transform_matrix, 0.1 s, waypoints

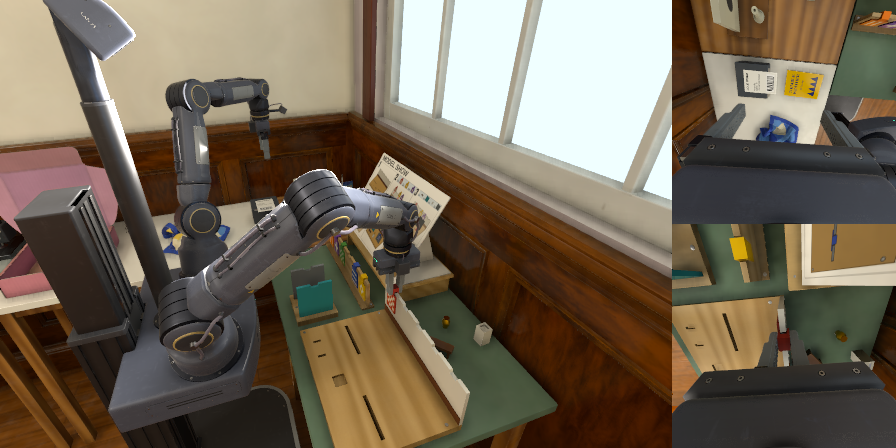R 540 -114 111, 0 0 -100, 100 0 0, 16. L 312 559 322, 0 0 -100, 0 -100 0, 110. Base. Camera 190 -758 719, 25 83 -49, 95 -31 -3
right matrix: 0.003 1.000 0.000 0.540 1.000 -0.003 0.000 -0.114 0.000 0.000 -1.000 0.111; gripper: 0.016
left matrix: 1.000 0.000 -0.002 0.312 0.000 -1.000 -0.001 0.559 -0.002 0.001 -1.000 0.322; gripper: 0.110
base: 0.000 0.000 0.000

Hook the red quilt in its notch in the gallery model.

right matrix: 0.008 1.000 -0.003 0.541 1.000 -0.008 0.003 -0.114 0.003 -0.003 -1.000 0.102; gripper: 0.012
left matrix: 1.000 0.000 -0.001 0.312 0.000 -1.000 0.000 0.560 -0.001 0.000 -1.000 0.322
